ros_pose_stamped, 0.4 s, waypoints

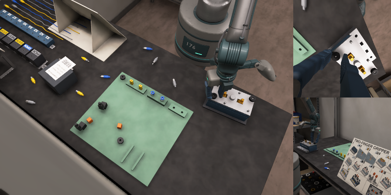R 446 218 96, -7 11 -99, -60 79 13, 30. Base. Camera 948 195 810, -41 -27 -87, -53 85 -1
pose: {position: {x: 0.4461, y: 0.2177, z: 0.0960}, orientation: {x: 0.317, y: -0.946, z: -0.064, w: 0.017}}
gripper: {position: 0.0298}
base: {forward: 0.0000, left: 0.0000, turn_left: 0.000}

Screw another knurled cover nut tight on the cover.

pose: {position: {x: 0.4398, y: 0.2048, z: 0.0951}, orientation: {x: 0.710, y: -0.701, z: -0.046, w: 0.050}}
gripper: {position: 0.0328}
